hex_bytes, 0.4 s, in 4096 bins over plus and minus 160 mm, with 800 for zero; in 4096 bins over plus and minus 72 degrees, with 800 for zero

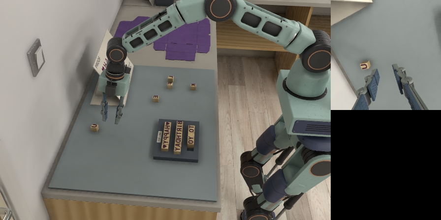R -193 896 996, -15 99 -5, 97 14 -19, 35. Base. Camera 1793, 1 65 76, 100 -1 0

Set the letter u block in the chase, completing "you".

83F53B98A82B7F2817BEA800800800
